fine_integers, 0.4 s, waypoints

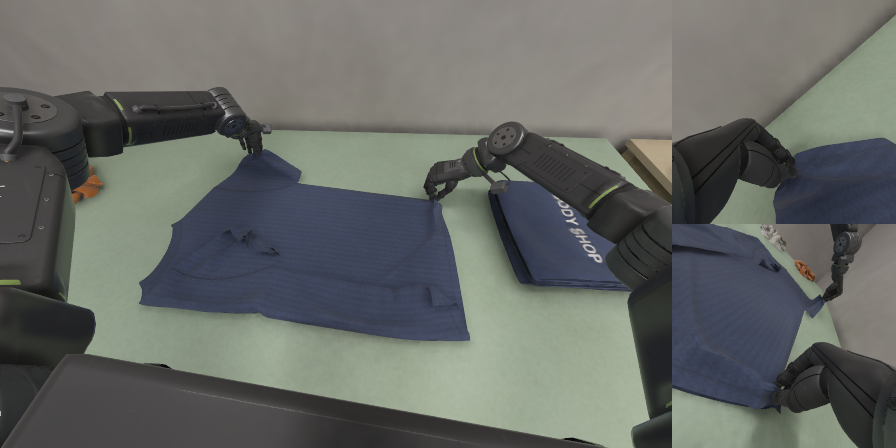R 608 -168 834, 4 0 -100, 10 99 1, 0, tips 12 31 105, 18 43 106, 2 42 106, -11 39 102, -23 40 92. L 678 312 865, 0 0 -100, -99 -17 0, 0, tips 13 -33 105, 18 -43 106, 3 -40 106, -10 -38 103, -23 -40 92. Base. Head 9 54. Camera 128 11 1345, 57 9 -81, 15 -99 0
60777,-16797,83436,1602,31002,54,0,1186,3098,10525,1835,4280,10567,236,4182,10648,-1103,3851,10174,-2327,4026,9214,67827,31162,86492,-24030,20223,-48,0,1296,-3344,10459,1766,-4337,10582,294,-3993,10605,-1004,-3805,10253,-2278,-4006,9192,0,0,0,1498,9483

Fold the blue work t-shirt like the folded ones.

58751,-16908,84970,1560,30066,312,0,1816,7158,8055,1489,2121,9388,500,2783,9842,-1099,3834,10165,-2313,4119,9212,62765,30905,90903,-24265,20013,-13,0,1885,-7141,7991,1577,-2058,9361,466,-2713,9823,-1050,-3843,10213,-2315,-4079,9190,78,-8,-3,1498,9483
